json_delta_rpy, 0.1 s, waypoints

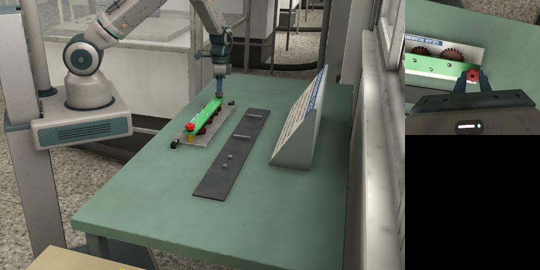R 571 88 70, -1 0 -100, 43 90 0, 27. Base. Camera -75 -1343 632, 34 84 -43, 93 -37 0

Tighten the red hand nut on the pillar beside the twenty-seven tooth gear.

{"arm": {"position": {"x": 0.1, "y": -0.1, "z": -0.1}, "rotation": {"roll": 0.0, "pitch": 0.0, "yaw": -32.5}, "grip": 0.15}}
